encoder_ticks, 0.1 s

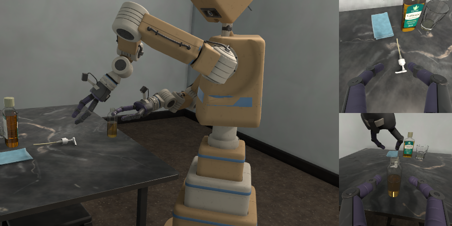R joints 34 11 -75 107 14 -34 118, 407 129 78, 61 77 -19, 78 -62 0, 56, tips 0 -37 146, 0 35 147. L joints 121 18 -124 111 -81 -20 -52, 503 297 106, 55 37 -74, 59 -81 4, 48, tips 0 33 146, 0 -32 146. Torso joints 365. Camera -30 1351 460, 19 -95 -27, -98 -21 6
2438,2169,1195,3260,2209,1656,3386,56,0,-37,146,0,35,147,3421,2254,635,3311,1126,1815,1454,48,0,33,146,0,-32,146,365

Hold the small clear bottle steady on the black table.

2455,2130,1200,3197,2194,1673,3401,56,0,-37,146,0,36,147,3405,2149,581,3168,1170,1906,1462,50,0,34,146,0,-33,146,365
